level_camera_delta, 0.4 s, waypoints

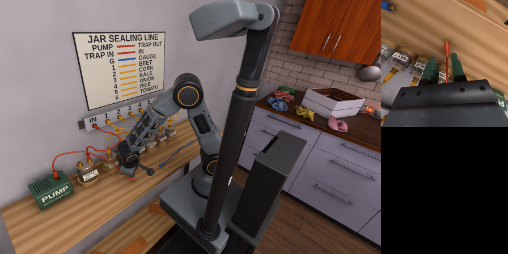R -208 670 643, -7 93 35, -18 33 -93, 30. Base. Camera 757, 5 53 85, 99 -10 0

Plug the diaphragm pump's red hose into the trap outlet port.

R493561515502524493500 B500500500
